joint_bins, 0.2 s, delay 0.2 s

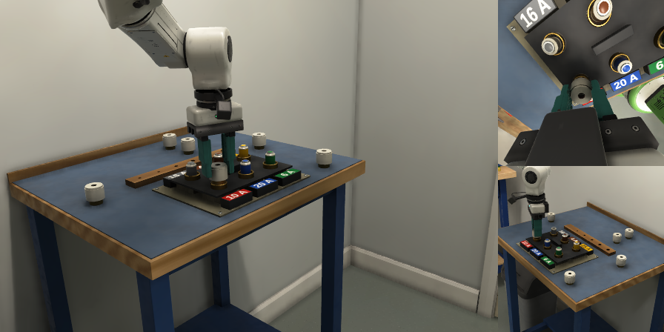R joints -50 87 124 130 -64 -66 -33, 579 -34 66, 0 0 -100, -79 -61 0, 35. Torso joints 527. Base. Camera 334 827 373, 20 -93 -32, -98 -20 -3

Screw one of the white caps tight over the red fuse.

128 128 128 128 127 128 209 69 128 128 128 128
